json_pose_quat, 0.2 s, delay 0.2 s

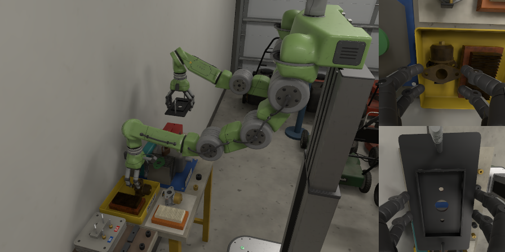R 553 -229 1096, 0 0 -100, -100 -1 0, 96, tips 18 -56 147, 18 56 147, -18 56 147, -18 -56 147. L 614 185 938, 1 0 -100, 1 100 0, 57, tips 18 36 146, 18 -36 147, -18 -36 146, -18 36 146. Base. Camera 156 1040 1771, 23 -83 -51, -96 -27 0
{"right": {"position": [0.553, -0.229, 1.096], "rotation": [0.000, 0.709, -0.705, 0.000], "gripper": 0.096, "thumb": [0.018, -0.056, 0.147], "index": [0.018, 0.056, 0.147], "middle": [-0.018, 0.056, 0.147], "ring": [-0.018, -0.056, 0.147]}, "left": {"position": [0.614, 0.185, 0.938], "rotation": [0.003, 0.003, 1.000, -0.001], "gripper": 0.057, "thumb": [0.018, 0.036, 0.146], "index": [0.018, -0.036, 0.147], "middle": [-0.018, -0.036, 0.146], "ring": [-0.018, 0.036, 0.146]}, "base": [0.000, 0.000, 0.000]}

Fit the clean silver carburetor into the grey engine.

{"right": {"position": [0.552, -0.230, 1.097], "gripper": 0.081, "thumb": [0.018, -0.038, 0.147], "index": [0.018, 0.029, 0.147], "middle": [-0.018, 0.027, 0.146], "ring": [-0.018, -0.028, 0.146]}, "left": {"position": [0.596, 0.187, 0.990], "rotation": [0.002, 0.003, 1.000, 0.000], "gripper": 0.062, "thumb": [0.018, 0.039, 0.146], "index": [0.018, -0.039, 0.147], "middle": [-0.018, -0.039, 0.146], "ring": [-0.018, 0.039, 0.146]}}
